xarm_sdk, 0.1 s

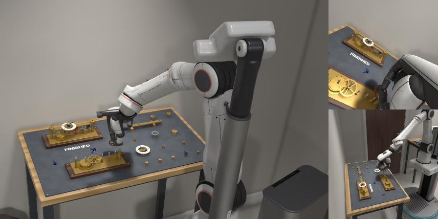R 624 -29 100, 0 0 -100, 94 -35 0, 0, tips 24 51 155, 26 78 157, 9 64 89, -14 61 79, -31 59 72. Base. Camera -537 833 1067, 63 -60 -49, -66 -75 8
arm.set_servo_cartesian([624.4, -28.8, 100.2, 180.0, 0.2, 69.4])
arm.set_gripper_position(0)
arm.move_thumb(23.9, 51.4, 154.6)
arm.move_index(26.4, 77.7, 156.8)
arm.move_middle(9.5, 64.4, 89.0)
arm.move_ring(-14.1, 61.0, 79.2)
arm.move_little(-31.1, 59.2, 72.3)
base.move(0.0, 0.0, 0.0)

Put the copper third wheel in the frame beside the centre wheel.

arm.set_servo_cartesian([631.6, 6.8, 92.3, 180.2, -0.3, 69.5])
arm.move_thumb(25.2, 58.1, 151.4)
arm.move_index(27.4, 71.7, 153.8)
arm.move_middle(9.5, 63.6, 89.7)
arm.move_ring(-14.3, 61.4, 78.6)
arm.move_little(-30.4, 59.0, 73.1)
base.move(-0.1, 0.1, 0.0)
